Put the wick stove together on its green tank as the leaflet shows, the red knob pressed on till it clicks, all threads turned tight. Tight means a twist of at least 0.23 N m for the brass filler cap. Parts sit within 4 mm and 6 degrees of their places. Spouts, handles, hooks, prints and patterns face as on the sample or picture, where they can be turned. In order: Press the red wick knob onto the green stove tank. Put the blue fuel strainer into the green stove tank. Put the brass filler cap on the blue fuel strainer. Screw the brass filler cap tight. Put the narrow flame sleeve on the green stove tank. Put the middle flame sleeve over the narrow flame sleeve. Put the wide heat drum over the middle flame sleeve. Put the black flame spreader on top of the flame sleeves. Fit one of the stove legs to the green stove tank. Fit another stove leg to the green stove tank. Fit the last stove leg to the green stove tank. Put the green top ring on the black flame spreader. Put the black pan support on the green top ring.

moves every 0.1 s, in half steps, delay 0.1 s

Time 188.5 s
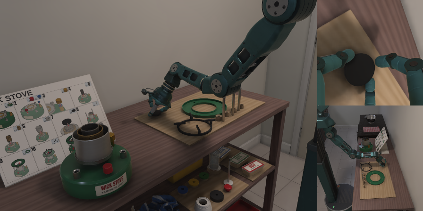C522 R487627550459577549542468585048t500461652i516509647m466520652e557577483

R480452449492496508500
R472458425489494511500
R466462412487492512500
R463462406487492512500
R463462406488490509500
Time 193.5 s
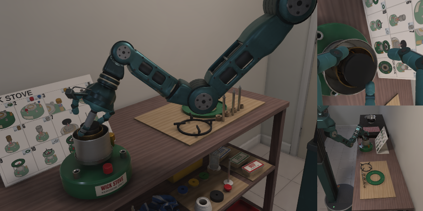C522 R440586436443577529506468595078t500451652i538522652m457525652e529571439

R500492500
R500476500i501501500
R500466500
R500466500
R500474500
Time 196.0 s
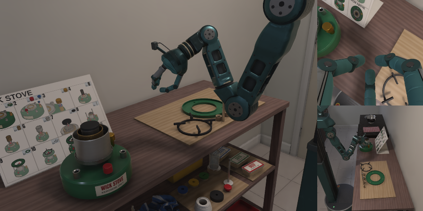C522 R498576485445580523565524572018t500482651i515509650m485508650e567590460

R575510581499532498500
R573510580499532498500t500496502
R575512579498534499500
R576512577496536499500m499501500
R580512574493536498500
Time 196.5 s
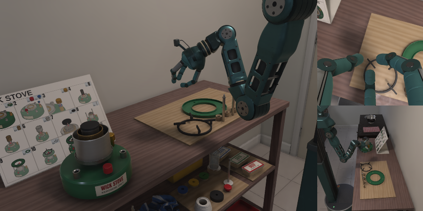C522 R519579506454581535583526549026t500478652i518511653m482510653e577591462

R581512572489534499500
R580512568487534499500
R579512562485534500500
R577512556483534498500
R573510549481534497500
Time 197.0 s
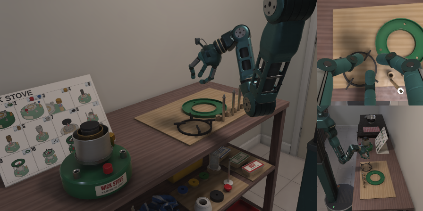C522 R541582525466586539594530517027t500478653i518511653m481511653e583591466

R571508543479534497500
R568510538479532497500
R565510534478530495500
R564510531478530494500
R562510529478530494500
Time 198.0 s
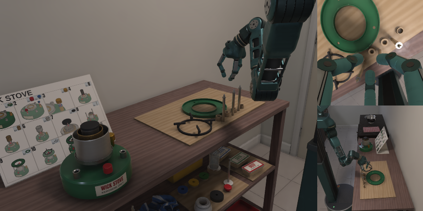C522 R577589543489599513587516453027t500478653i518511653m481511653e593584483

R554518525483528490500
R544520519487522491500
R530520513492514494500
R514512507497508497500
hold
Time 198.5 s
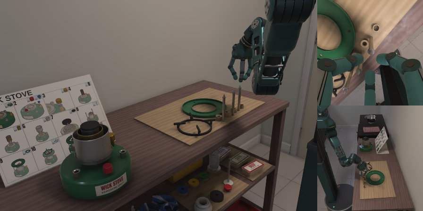C522 R590594548499600500574501433027t500478653i518511653m481511653e596580488

hold
hold
R496516501499498498500
R494534502
R496548499
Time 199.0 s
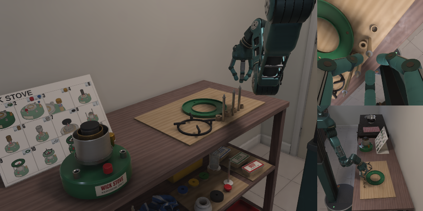C522 R591595548500600500574500432027t500478653i518511653m481511653e595581487

R499554498501500498500
R500550500
R500538500
R500522500
hold
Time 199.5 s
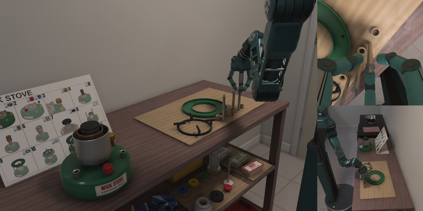C522 R590608548501600500574499433027t500478653i518511653m481511653e594585481

hold
hold
Rt500505500i495497500m504497500
hold
Rt500505500m505497500
Rt500505500i495497500m505497500
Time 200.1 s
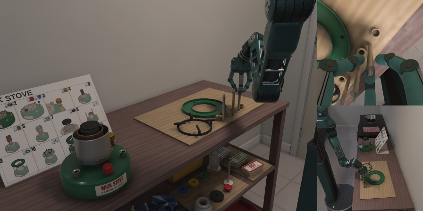C522 R590609548501600500574499433020t500481653i516509653m484509653e594585481

Rt500505500i495497500m505497500
Rt500505500i495497500m505497500
Rt500505500i495497500m505497500
Rt500503499i496497498m504498498
Rt500507496i490494494m509495494
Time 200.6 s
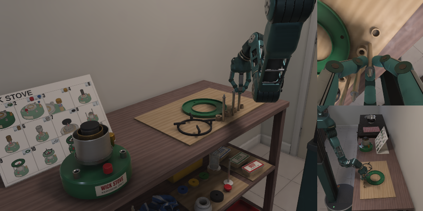C522 R590609548501600500574499433009t500487653i511506654m489506654e594585481

Rt500511493i485491489m515492490
R500490500t500512493i484491489m515491490
R500468500
R493450498502498501500
R480440493505494505500
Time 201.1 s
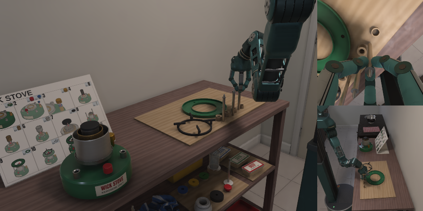C522 R590606548501600500574499433006t500488652i509505652m490506652e594584482

R460446484511490510500
R438460475518484512500
R421478469523480515500
R417490466525480516500
R414498465527480516500
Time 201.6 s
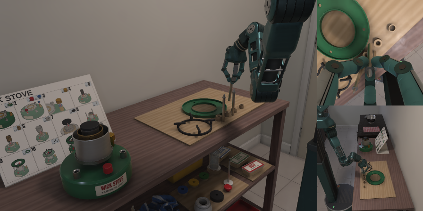C522 R577594544492599513580514442006t500488652i509505652m490506652e591586479

R414502465528480513500
R410504466528478513500
R406506465526478512500
R401506462524478512500
R399502463523476510500
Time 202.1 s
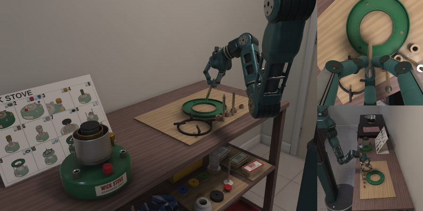C522 R553594536476591534587536465006t500488652i509505652m490506652e586592461

R400500465519476507500
R400500467516478506500
R400500467514478507500
R398498467510478506500
R398496467508478506500
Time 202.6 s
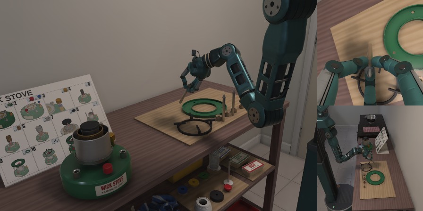C522 R525594526463582542589545491006t500488652i509505652m490506652e583594451

R398496467505478505500
R399494469503476503500
R397492470503476503500
R398492467502478501500
R401492462500478500500
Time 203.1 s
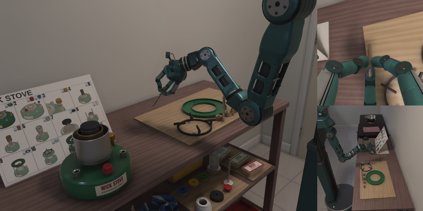C522 R497593518452579538587548511006t500488652i509505652m490506652e575593456

R402490458499476498500
R405488453501478496500
R407486446500478492500i486491491m514491491
R410486441499478488500
R415484436498478484500
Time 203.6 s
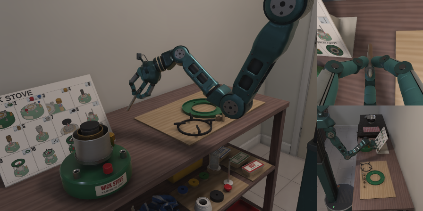C522 R471591506449581528585544529006t500488652i509505652m490506652e560588462

R419482430499480480500
R424480425498480478500
R429480420495480474500
R435480418495480472500
R441480416494480470500
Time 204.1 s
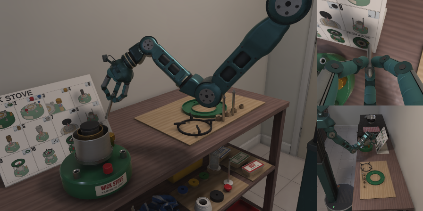C522 R450587486462591517585528544006t500488652i509505652m490506652e538575463

R444482415492482469500
R447482417492482469500
R450484420490482472500
R453490426491484473500
R460496436492486477500i486491491m513491491
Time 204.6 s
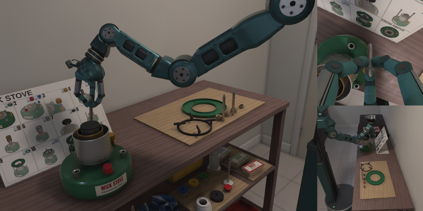C522 R435582464487599506581507558006t500488652i509505652m490506652e516554458

R469504452493488483500i486491491m513491491
R481510468495492489500i486491491m513491491
R492508486i486491491m513491492
Ri486491491m513491492
Ri486491491m513491492
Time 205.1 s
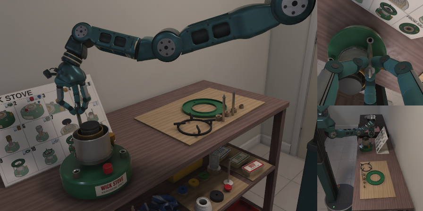C522 R428583452501600500576499565006t500488652i509505652m490506652e506534454

Ri486491491m513491492
R501504502i486491491m513491491
R501520502499500502500i486491491m513491491
R501532504499500504500i486491491m513491492
R499532504501500504500i486491491m513491492
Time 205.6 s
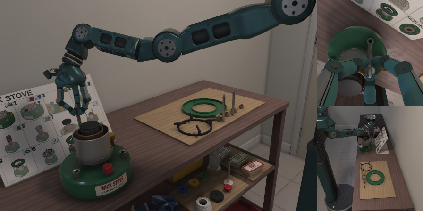C522 R428585453500600500576500565006t500488652i509505652m490506652e507535454

R499524502i486491491m513491492
R500520500i486491491m513491492
R502516499i486491491m513491492
R500514500i486491491m513491492
R500516500i486491491m513490492
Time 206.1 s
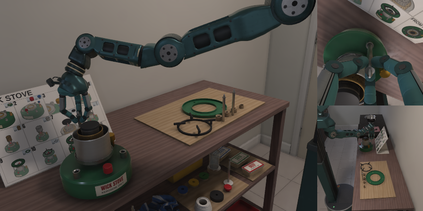C522 R428591453498600500576501565006t500488652i509505652m490506652e508539454

R500516500i486491491m513490492
R500514500i486491491m513490492
R500506500i486491491m513490492
Ri486491491m513490492
Ri486491491m513490492
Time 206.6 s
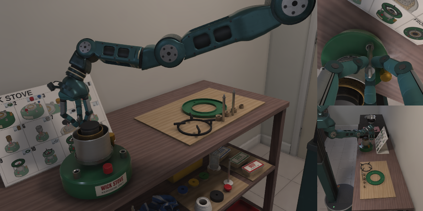C522 R428595453498600500576501565006t500488652i509505652m490506652e508539454

R500502500i486491491m513490492
Rt500508496i491494494m509494494
Rt500502499i498498499m502498499
Rt500499500i501500500m499500500
Rt500498500i501501500m499501500
Rt500498500i501501500m498501500
Rt500498500i502501500m498501500
Rt500493500i507504500m494503500
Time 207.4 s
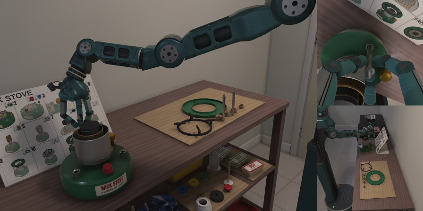C522 R428595453498600500576501565011t500485652i511507653m488507652e508539454

Rt500493500i507504500m494504500
Rt500495500
hold
hold
hold
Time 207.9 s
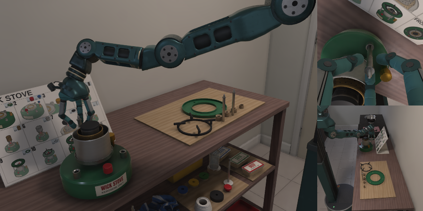C522 R428595453498600500576501565026t500479652i518511653m482511652e508539454

R500494500
R500482500
R500466500
R500452500
R500446500
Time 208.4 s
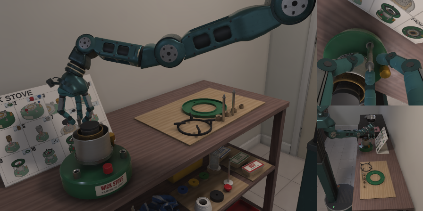C522 R428590453498600500576501565026t500478652i519511653m481511652e508539454

R501454502
R502470501
R502484501
R500494500
hold
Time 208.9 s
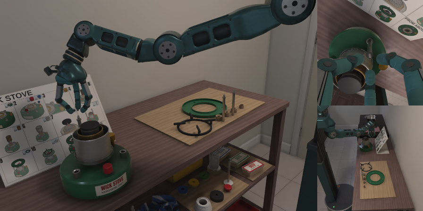C522 R428581453498600500576501565026t500478652i519511653m481511652e507536454

hold
R512500507501504504500
R527500516502510508500
R546504525503518512500
R558502532504524515500
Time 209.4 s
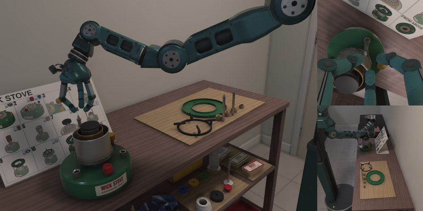C522 R432581455494600502579504561026t500478652i519511653m481511652e510543455

R566502538505526517500
R571500541505528519500
R573500541503528520500
R572502539501528520500
R571502541499528521500
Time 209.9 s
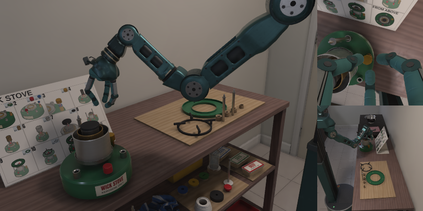C522 R449581466477597508590517540026t500478652i519511653m481511652e527568456

R571502541499528521500
R571500541499528521500
R571502541499526521500
R569502542497526521500
R569502542495526522500
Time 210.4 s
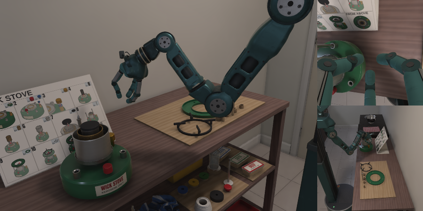C522 R468582477461591515592537516026t500478652i519511653m481511652e547583456

R570502539496526524500
R570502539496524524500
R564502537493522520500
R556502533493520519500
R546502527496516516500
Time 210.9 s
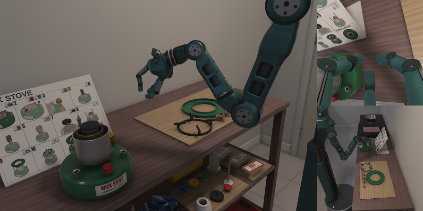C522 R486582487447582520583556494026t500478652i519511653m481511652e569592452

R537502521497512513500
R520500513498508509500
hold
R500502500
hold
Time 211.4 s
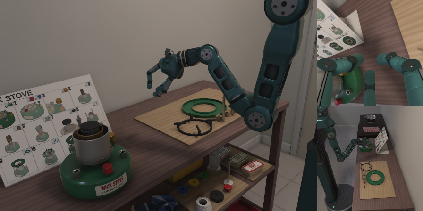C522 R492582491441578523577562486026t500478652i519511653m481511652e578594448

R500500500
R500490500e498492501
R500476500e498478501
R500470500e500468500
R500476500e502472499
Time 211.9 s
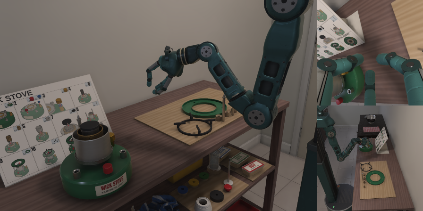C522 R492579491442578523577562486026t500478652i519511653m481511652e578592448

R500490500
hold
hold
hold
hold
R516502512499504498500
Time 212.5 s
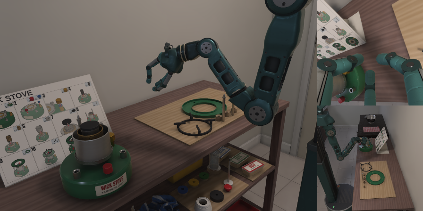C522 R492577491442578523577562486026t500478652i519511653m481511652e578589448

R534506528499510496500
R556510547498514494500
R572512560496518493500
R580512568495524491500
R584512569495526491500
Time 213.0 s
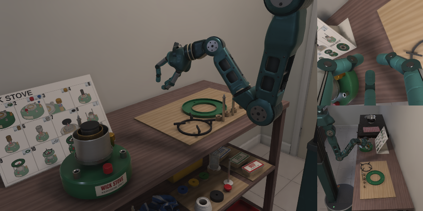C522 R503578500447580527578559478026t500478652i519511653m481511652e581589447

R586508568495528491500
R586504566495530491500
R589504561493532489500
R591506554489532489500
R587508541482530488500
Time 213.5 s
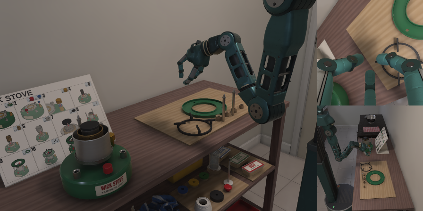C522 R527581518462586535573551455026t500478652i519511653m481511652e583589450

R582510528480528487500
R574514515475524484500
R569516504473522482500
R564518498472520481500
R561520494472518481500
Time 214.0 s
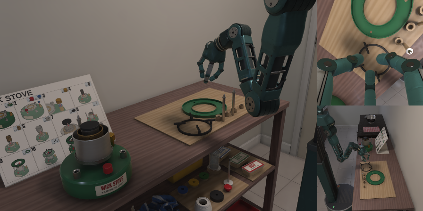C522 R549584524480595523564531430026t500478652i519511653m481511652e582587459

R556524493472518481500
R552526494475518482500
R540528496481512484500
R526528497489508489500
R512518497
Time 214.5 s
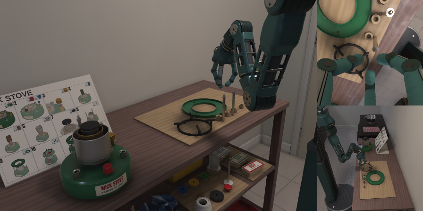C522 R564591522498600502555503417026t500478652i519511653m481511652e583586465

hold
R500500500500500500500
hold
R500502500
R501518502
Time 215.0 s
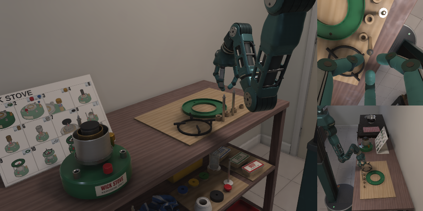C522 R565593521500600500554500416026t500478652i519511653m481511652e583586464

R501536502
R501550502
R500556500
R500550500
R500540500
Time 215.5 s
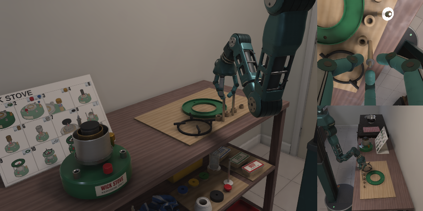C522 R566604522500600500554500416026t500478652i519511653m481511652e584588457

R500524500
hold
hold
hold
Rt500505500i495497500m504498500
hold
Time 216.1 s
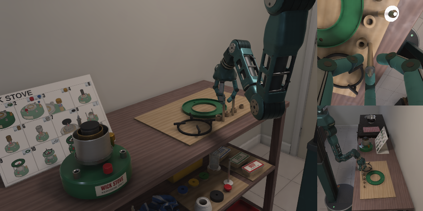C522 R566609522500600500554500416026t500479652i519511653m482511652e585588453

Rt500505500i495497500m504498500
Rt500505500i495497500m504497500
Rt500505500i495497500m504497500
Rt500505500i495497500m504497500
Rt500505500i494497499m505497500
